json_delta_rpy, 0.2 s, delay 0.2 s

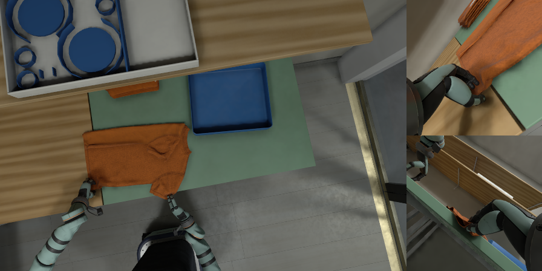R 498 -140 0, 87 32 -38, 36 13 92, 0, tips 13 34 105, 18 41 105, 3 39 105. L 598 186 14, 0 0 -100, -100 0 0, 25, tips 13 -21 104, 18 -57 105, 3 -59 105. Base. Camera 606 -307 1244, 11 -2 -99, -18 -98 0

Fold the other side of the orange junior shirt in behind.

{"left": {"position": {"x": -0.1, "y": -0.7, "z": 0.5}, "grip": 0.08, "thumb": {"thumb_x": 1.5, "thumb_y": -18.1, "thumb_z": -4.2}, "index": {"index_x": -1.0, "index_y": 11.1, "index_z": -2.9}, "middle": {"middle_x": 0.0, "middle_y": 5.6, "middle_z": -2.5}}}
